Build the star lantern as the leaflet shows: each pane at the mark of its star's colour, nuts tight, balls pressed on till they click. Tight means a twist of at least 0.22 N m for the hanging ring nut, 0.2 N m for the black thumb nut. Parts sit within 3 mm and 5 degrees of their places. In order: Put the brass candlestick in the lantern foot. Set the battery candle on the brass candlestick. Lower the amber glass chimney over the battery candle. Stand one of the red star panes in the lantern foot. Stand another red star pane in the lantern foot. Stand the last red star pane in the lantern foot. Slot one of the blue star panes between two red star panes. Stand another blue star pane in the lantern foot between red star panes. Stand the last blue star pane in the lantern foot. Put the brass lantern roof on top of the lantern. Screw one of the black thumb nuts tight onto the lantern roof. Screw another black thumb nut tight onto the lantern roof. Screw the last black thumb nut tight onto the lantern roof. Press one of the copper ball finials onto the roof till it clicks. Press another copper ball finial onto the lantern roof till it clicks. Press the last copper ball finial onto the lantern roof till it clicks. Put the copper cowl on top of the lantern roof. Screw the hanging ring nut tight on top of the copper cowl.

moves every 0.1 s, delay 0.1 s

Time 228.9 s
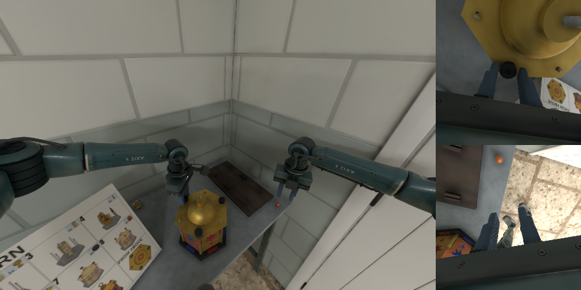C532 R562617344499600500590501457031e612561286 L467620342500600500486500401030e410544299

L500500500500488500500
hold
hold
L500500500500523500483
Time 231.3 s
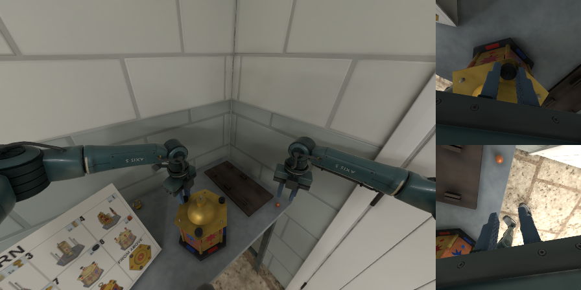C532 R562617344499600500590501457031e612561286 L467619342501600500556499583024e409546298

L499500499500526501500
L499500498500527500500
L499500498500527500500
L499500498499527501500
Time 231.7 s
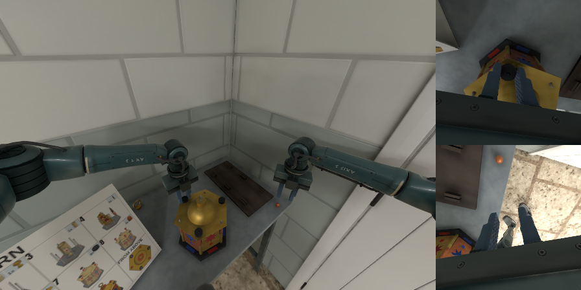C532 R562618344499600500590501457031e612561286 L467620342501600500584499555023e409546298

L499500498499526501500
L499500498500520500500
L500500500500494500500
hold
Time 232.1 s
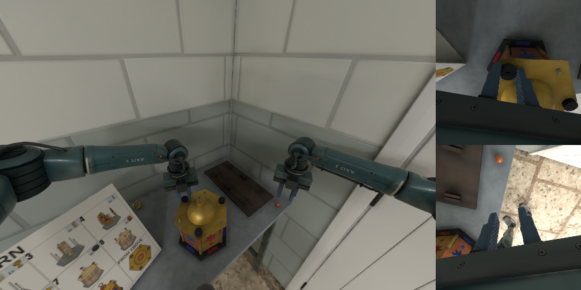C532 R562618344499600500590501457031e612561286 L467620342501600500596499529024e409546298

hold
hold
hold
L499500500500500500515
L499498500500500500508
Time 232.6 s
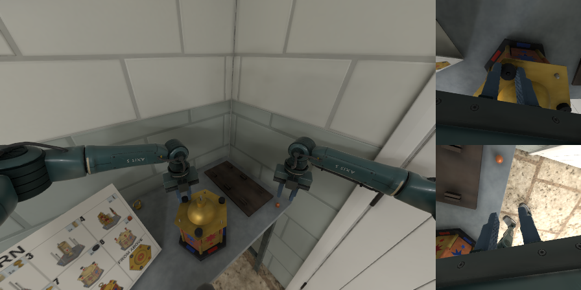C532 R562618344499600500590501457031e612561286 L467620342500600500592500538024e410546298

L500488500
L501476500500500500500
L501463500
L500454500
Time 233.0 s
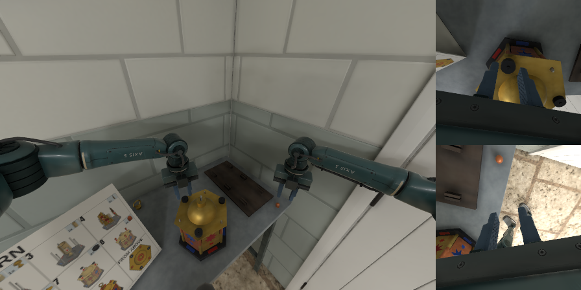C532 R562618344499600500590501457031e612561286 L467613342500600500593500538031e409544298

L500450500
L498450500
L491451498
L481455495500498500500e486477488
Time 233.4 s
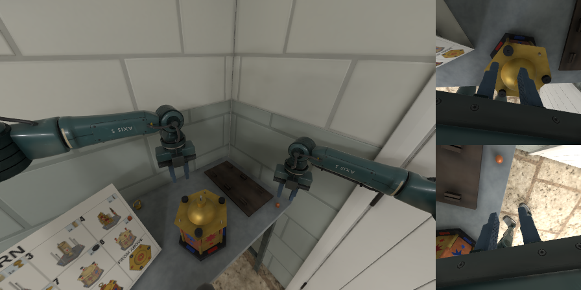C532 R562618344499600500590501457031e612561286 L466591342500600500593499538031e408534297

L466467492501497501500e475481481
L453482489501496501500
L445494487500495501500
L444501486500495501500
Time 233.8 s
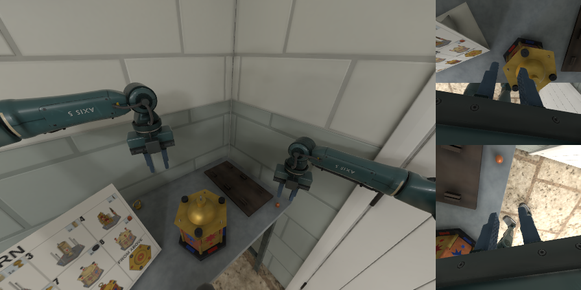C532 R562618344499600500590501457031e612561286 L450579338500600502591500542031e397527289

L444504486501495501500
L444505486501496501500
L444505486501496501500
L444505486500495501500e475505464
